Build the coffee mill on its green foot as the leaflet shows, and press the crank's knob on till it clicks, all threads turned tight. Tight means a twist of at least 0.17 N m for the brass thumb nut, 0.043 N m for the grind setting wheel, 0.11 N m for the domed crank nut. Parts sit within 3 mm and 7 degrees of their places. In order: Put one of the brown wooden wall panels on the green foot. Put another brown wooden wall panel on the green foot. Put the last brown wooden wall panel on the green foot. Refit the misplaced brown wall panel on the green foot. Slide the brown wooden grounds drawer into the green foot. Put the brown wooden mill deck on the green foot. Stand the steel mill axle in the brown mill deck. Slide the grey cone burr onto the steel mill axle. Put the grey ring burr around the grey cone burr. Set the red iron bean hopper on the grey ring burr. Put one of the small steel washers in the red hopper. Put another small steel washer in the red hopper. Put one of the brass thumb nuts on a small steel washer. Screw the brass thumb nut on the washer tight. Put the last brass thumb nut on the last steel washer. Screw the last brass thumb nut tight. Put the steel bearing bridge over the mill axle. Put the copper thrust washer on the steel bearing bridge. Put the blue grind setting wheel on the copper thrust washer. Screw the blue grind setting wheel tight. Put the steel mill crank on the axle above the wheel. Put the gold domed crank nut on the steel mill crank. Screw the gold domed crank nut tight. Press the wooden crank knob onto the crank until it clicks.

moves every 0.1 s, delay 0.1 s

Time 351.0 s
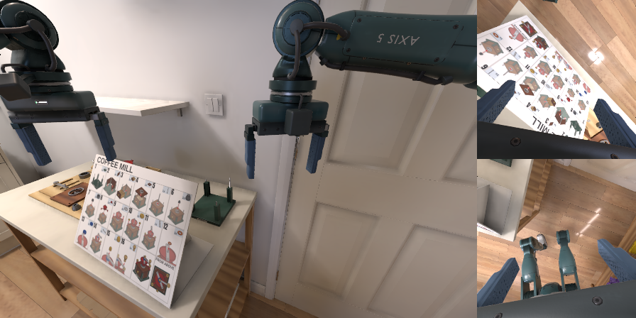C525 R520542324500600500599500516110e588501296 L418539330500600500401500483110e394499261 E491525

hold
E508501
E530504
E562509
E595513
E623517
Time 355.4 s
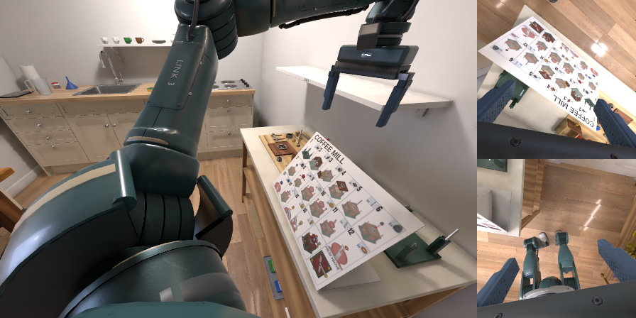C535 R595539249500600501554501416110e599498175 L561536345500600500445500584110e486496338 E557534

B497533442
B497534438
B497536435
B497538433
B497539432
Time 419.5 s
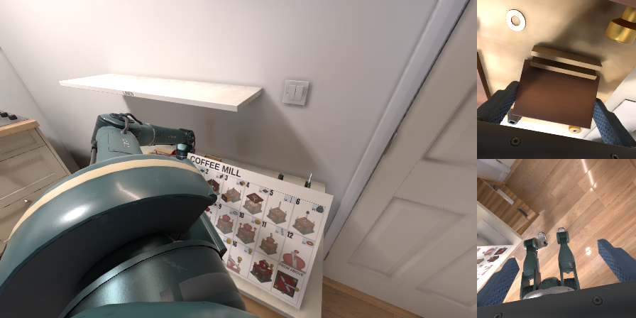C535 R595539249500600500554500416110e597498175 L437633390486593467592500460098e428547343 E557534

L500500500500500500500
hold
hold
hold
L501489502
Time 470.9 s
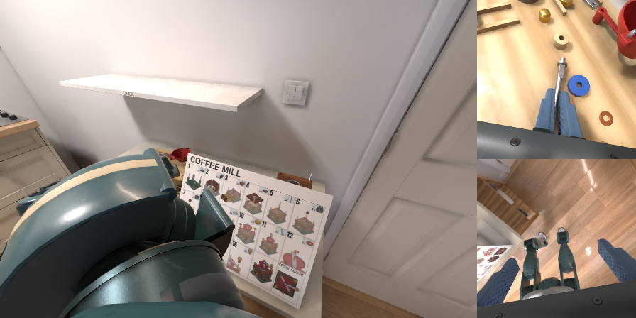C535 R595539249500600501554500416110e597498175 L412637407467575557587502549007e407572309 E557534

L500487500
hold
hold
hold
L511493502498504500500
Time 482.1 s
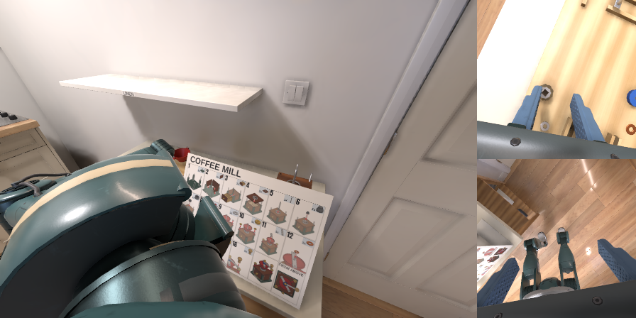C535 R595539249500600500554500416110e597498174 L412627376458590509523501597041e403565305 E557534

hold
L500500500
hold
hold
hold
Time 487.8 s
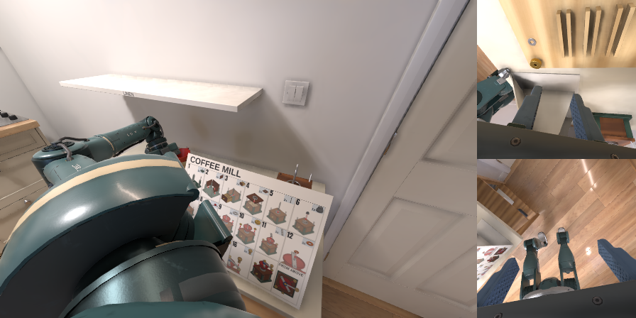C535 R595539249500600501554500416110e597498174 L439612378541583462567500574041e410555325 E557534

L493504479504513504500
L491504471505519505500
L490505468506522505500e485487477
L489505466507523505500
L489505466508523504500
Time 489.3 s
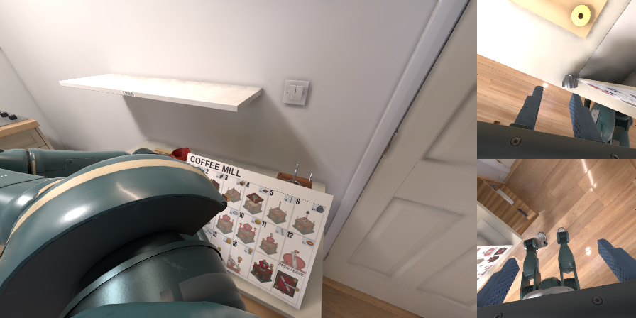C535 R595539249500600500554500416110e597498175 L435623336493598482597502477038e397535293 E557534

L511508492501507499500e502492508
Le501497504
hold
hold
L499507500500499499500e502497505
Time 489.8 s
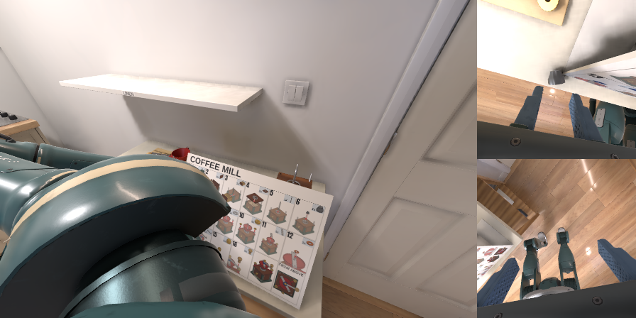C535 R595539249500600501554500416110e597498175 L439627332493599486594502466038e398531297 E557534

L498514500500498499500e504494512
L498516500e504498513
L499516500500499499500
L500515499
L500514500
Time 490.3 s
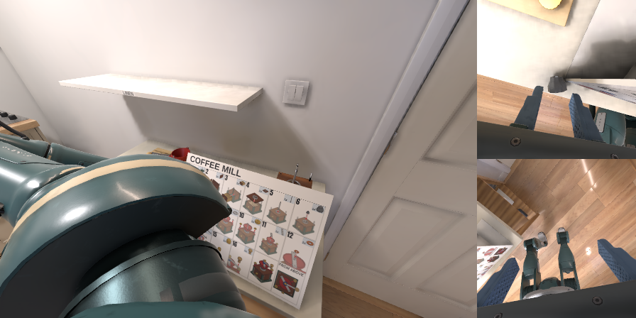C535 R595539249500600500554500416110e597498174 L439633332494599486595501467038e400530302 E557534

L500512500
L500509500
L500505500
hold
hold
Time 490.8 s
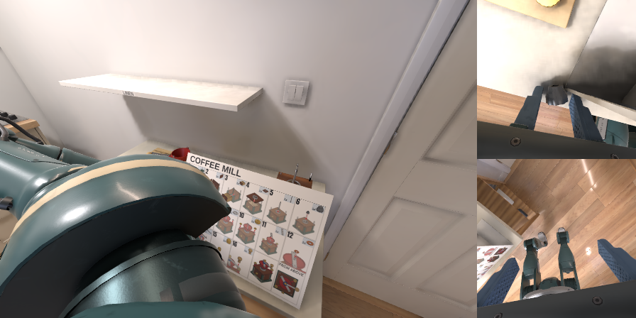C535 R595539249500600501554500416110e597498175 L439639332494599486595501468038e400532305 E557534

L500500500500500500462
hold
hold
hold
hold
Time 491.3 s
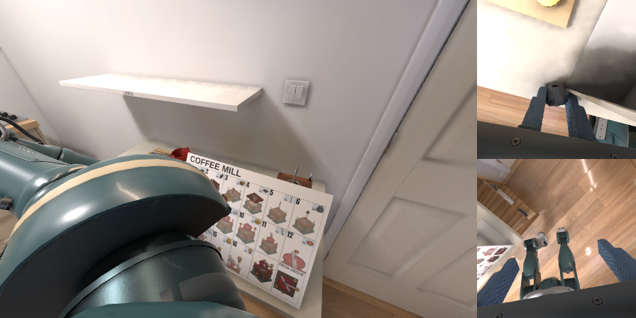C535 R595539249500600501554500416110e597498175 L439639332494599486595501468027e400532305 E557534

hold
L493496503500502500500
L487492507500504500500
L484491509500504500500
L483491510501505500500e498496490
L482492512501506500500e498497491
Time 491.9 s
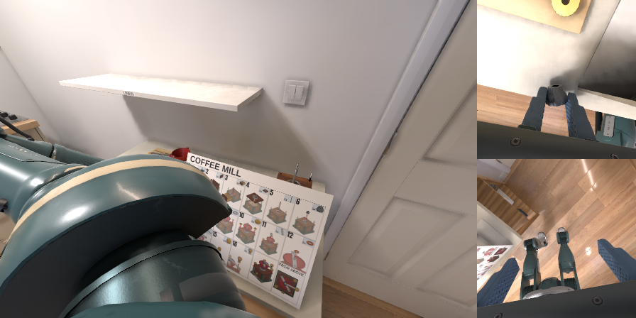C535 R595539249500600500554500416110e597498175 L433636335494599486593500463027e400530303 E557534

L481493515502507500500e498497492
L478495520503509499500
L475497526504510498500
L476498530506511497500e501496501
L479498532508512495500e501497501
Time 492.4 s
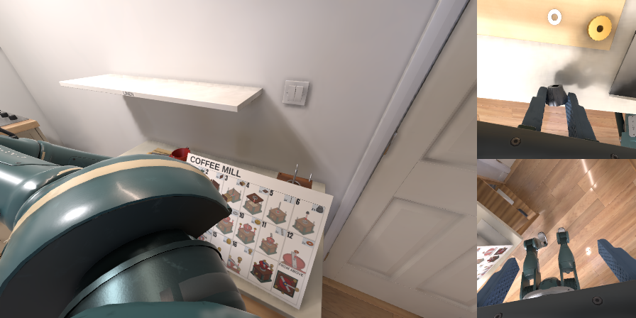C535 R595539249500600501554500416110e597498175 L421633345495600492586500449027e399529299 E557534

L483498530510512494500e498504495
L487498528510511493500
L491499524510510492500e496512492
L494500522511509491500e497509493
L495500519511508490500e497510492
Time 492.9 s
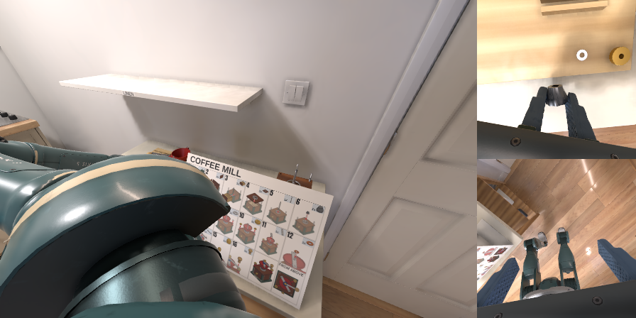C535 R595539249500600501554500416110e597498174 L414633360508599509574500433027e398532297 E557534

L497500517510508489500e496515490
L498500515510507489500e496519490
L498500513510506489500e496522488
L499500512510506489500e496525489
L500500511510506488500e499524491
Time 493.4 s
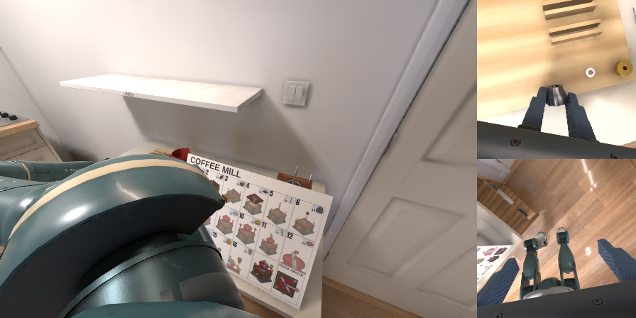C535 R595540249500600501554500416110e597498174 L413634368530592525564500424027e396541292 E557534

Re499503500 L500501509510506488500e500525493
L500500508510506488500e501525494
L500500507509506487500e502526496
L501499506509505487500e503525499
L501501505509505487500e504526501
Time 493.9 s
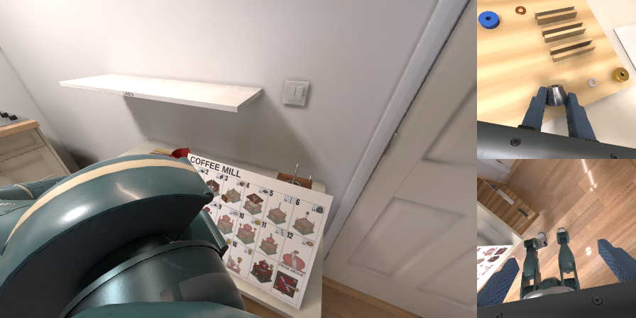C535 R595539249500600501554500416110e597497175 L413633373554576536556500417027e396554288 E557534

L501500504509504487500e506529501
L501500503508504487500
L501501502507504488500
L501501502506504489500
L501501501505503490500
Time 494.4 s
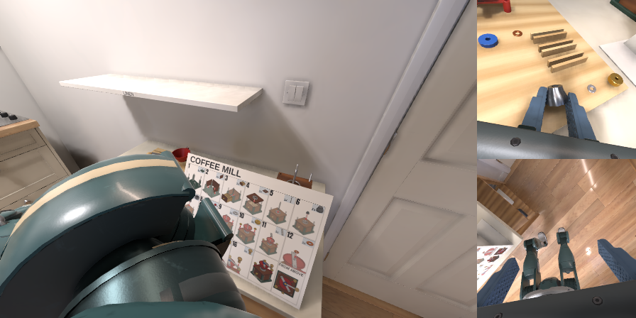C535 R595539249500600501554500416110e597498175 L414634374573555541549500413027e400569289 E557534

L500502501505502491500
L500501501504502492500
hold
L500500500501501499500
hold
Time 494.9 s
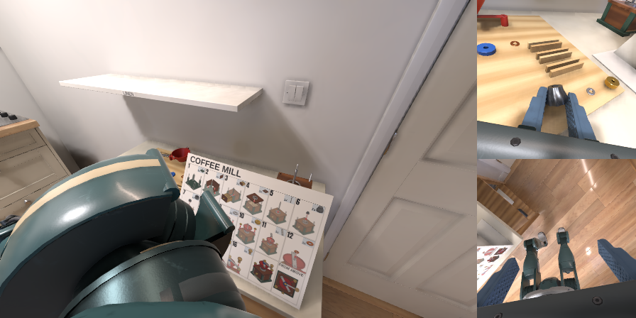C535 R595539249500600500554500416110e597498174 L414634375580542542546500411027e404577294 E557534

hold
L500503500
L500505500
L500506500
L500506500
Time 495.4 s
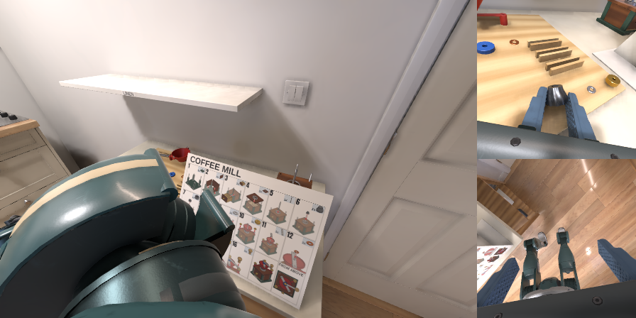C535 R595539249500600501554500416110e597498174 L414636375581542542546500411027e404577295 E557534

L500504500
L500501500500500500515
hold
hold
hold
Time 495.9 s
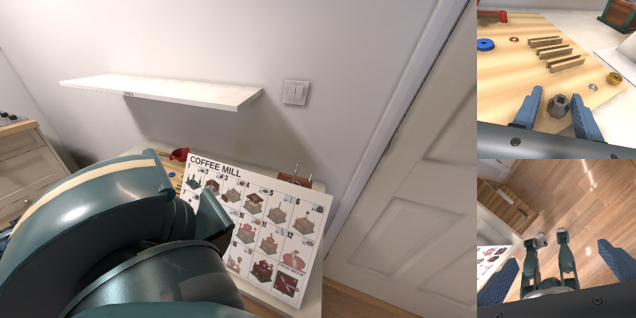C535 R595539249500600501554500416110e597498175 L414637375581542542546500411042e405578296 E557534

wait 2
L499499499497499505500
L497499497494498510500
L497498496492498515500
L498498498490497519500
L499498499488497521500
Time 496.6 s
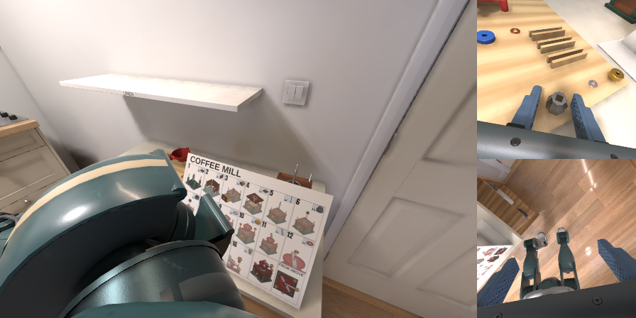C535 R595539249500600500554500416110e597498175 L413636374573556539548500412042e401571292 E557534

L500498499487496522500
L501498499487496521500
L501499500488497519500
L501500500491498515500
L501500500494498510500
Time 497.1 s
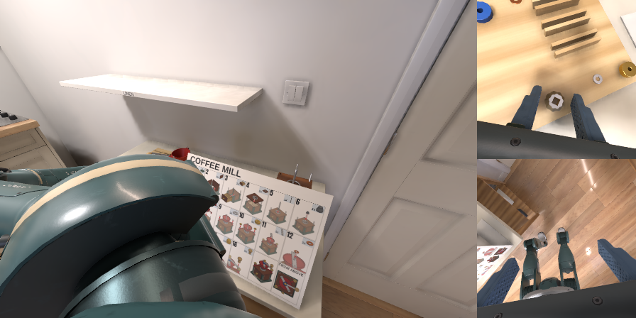C535 R595539249500600500554500416110e597498175 L413635373543586526553499415042e397546297 E557534

L500499500497499505500
hold
L500500500
hold
L500501500
L499505500
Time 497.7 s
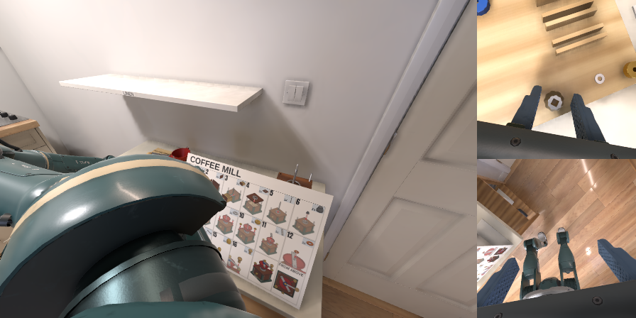C535 R595539249500600500554500416110e597498175 L413635373534592522555500416042e398540301 E557534

L498510500499501500500
L499508500
hold
hold
L500501500500500500460
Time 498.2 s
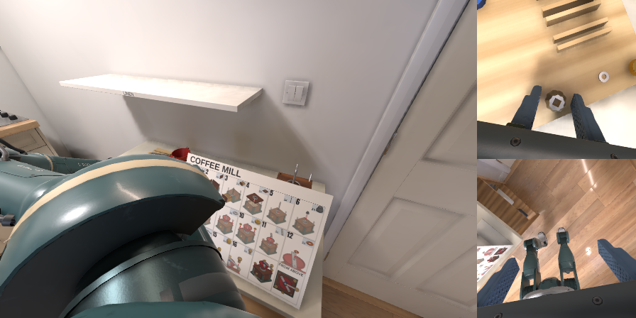C535 R595539249500600501554500416110e597498175 L412638373534592521554499416042e399542303 E557534

L500501500500500500460
L501501500500500500462
hold
hold
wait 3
L501493501
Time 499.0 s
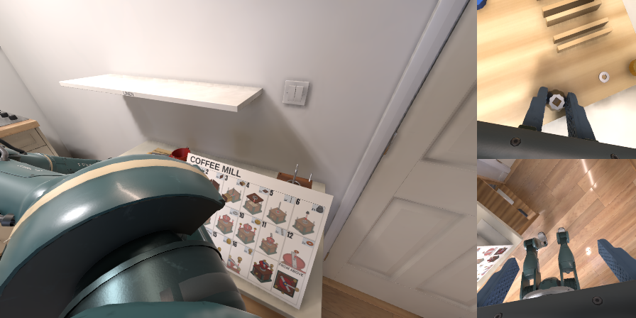C535 R595539249500600501554500416110e597498175 L412638374534592521554500416026e399542302 E557534

L503486503
L510484509499499498500
L519485517497498497500
L530485526496498496500
L538485532495498496500
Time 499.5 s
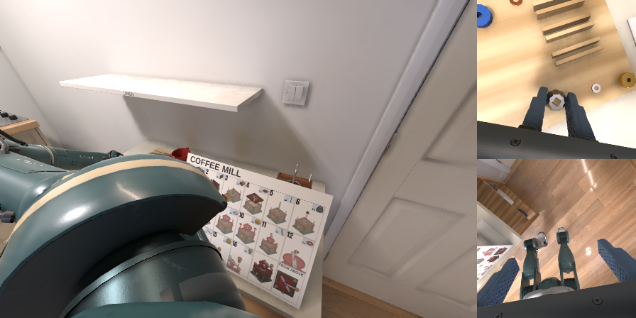C535 R595539249500600501554500416110e597498175 L417632378535591520555497417026e400538305 E557534

L544486533495497496500
L546487532495497498500e518498533
L548489528495496500500e519500532
L549492525496496502500
L551495520497496504500
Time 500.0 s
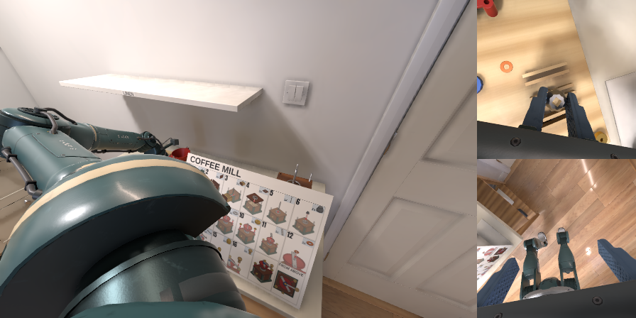C535 R595539249500600500554500416110e597498174 L440624394539591513559487421026e409537323 E557534

L553496515497496506500
L554497509498495507500
L555497504500494506500
L555496499502493505500
L554496494504492505500
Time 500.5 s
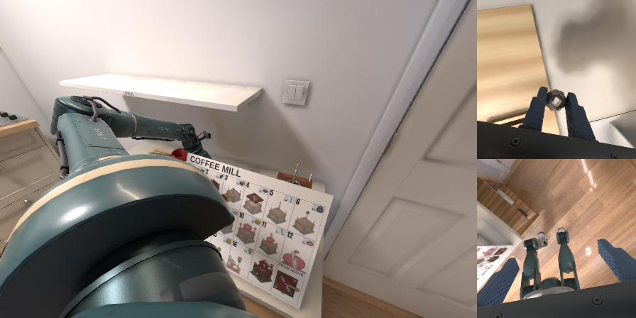C535 R595539249500600500554500416110e597498174 L468622402527595512567490427026e420536336 E557534

L554495490506491504500
L553493487507490502500
L552491484508490501500
L551489482508490500500
L550486481509491499500
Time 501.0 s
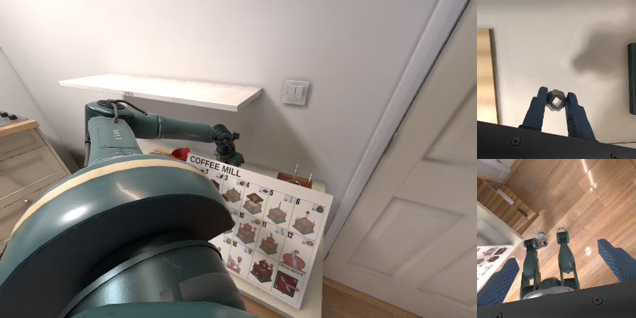C535 R595539249500600500554500416110e597498175 L497619397518595527579503438026e428540344 E557534

L549482481509491498500
L546476481508492497500
L544470481506493496500
L542465482503495495500e528509512
L540462484501497496500e529506511
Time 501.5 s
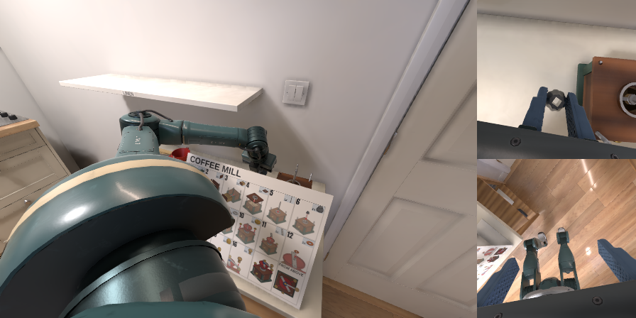C535 R595539249500600500554500416110e597498175 L523608387516589544587508452026e441549351 E557534

L540462486498499497500e534505511
L541465486495501499500e540503511
L539471488494502500500
L533479489494501501500
L522491493496501500500
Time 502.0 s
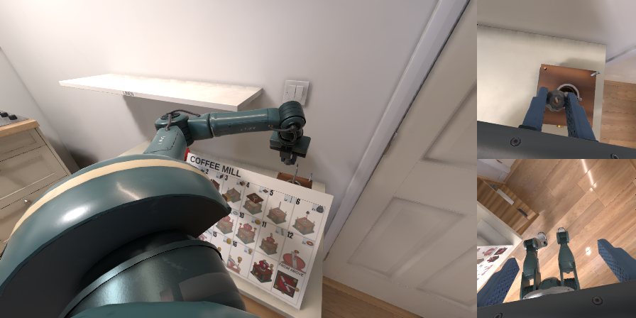C535 R595539249500600500554500416110e597498175 L545589379519590539588502453026e460551356 E557534

L511500497498501500500
L504503499
hold
hold
hold
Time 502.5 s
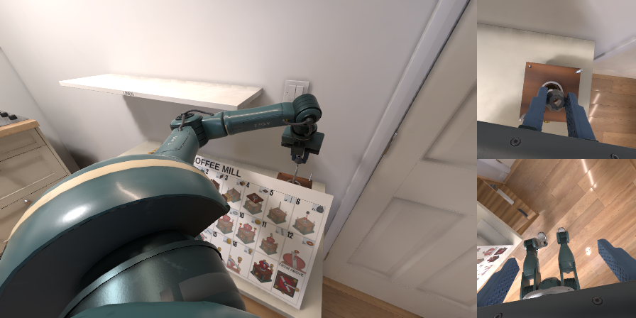C535 R595539249500600500554500416110e597498175 L551587377519592535588500452026e467552357 E557534

hold
Le499495500
Le499488501
L500500500e498486501
Le499487501
hold
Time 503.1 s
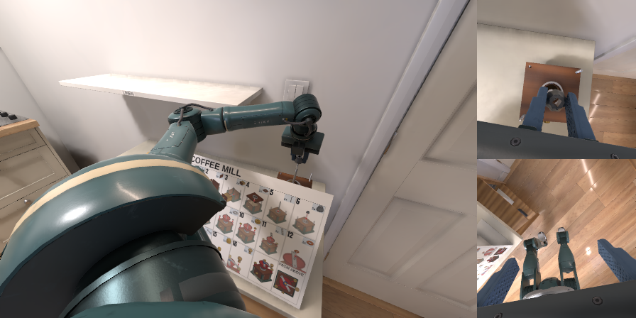C535 R595539249500600500554500416110e597498175 L551587377519592535588500452026e466548357 E557534

hold
hold
hold
L500502500e500497500
L500505500500500501500
L500507500
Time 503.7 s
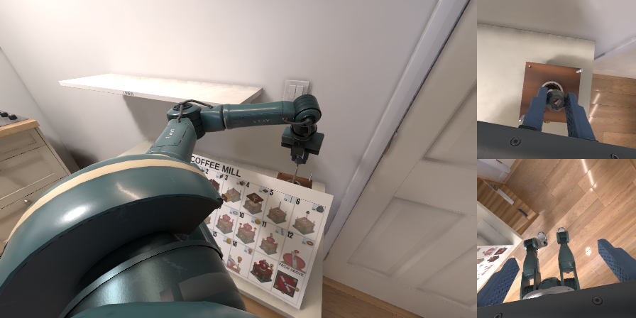C535 R595539249500600501554500416110e597498175 L551588377519592535588500452026e466546357 E557534

L500510500
L500510500
L499510500501499500500
L499506500501494500500
L500503500500487500500
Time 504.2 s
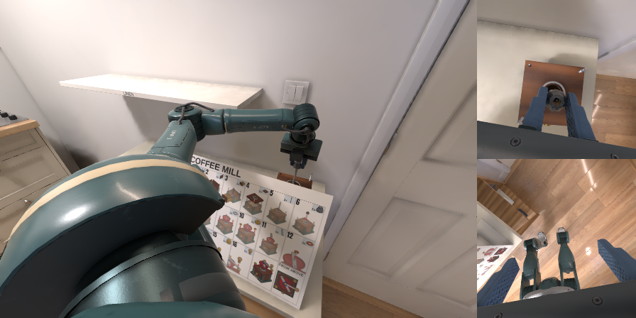C535 R595539249500600500554500416110e597498174 L551593377517591536589502454026e466547357 E557534

L500501501499480500500
L500501501500476500500
L499501500500474500500
L499502500500474500500
L499502500500474500500
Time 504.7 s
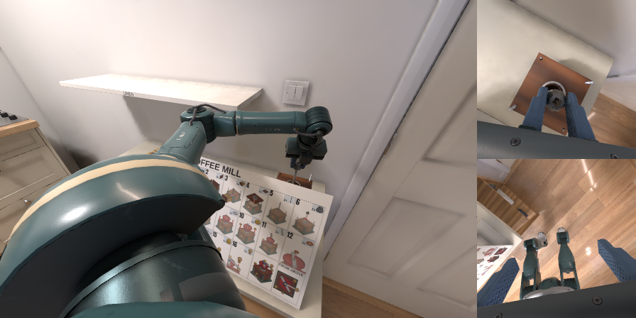C535 R595539249500600500554500416110e597498174 L551594377502592540600501492026e474548358 E557534

L499502499500475500500
L499501499500480500500e513498499
L499501499500486500500
L500503500500493500500
L500507500
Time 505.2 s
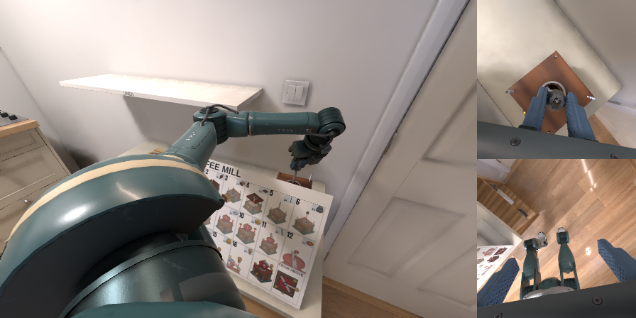C535 R595539249500600500554500416110e597498175 L550595377488591539596501528026e482548357 E557534

hold
L500502500
hold
hold
L500502500500506500500
L500506500500514500500
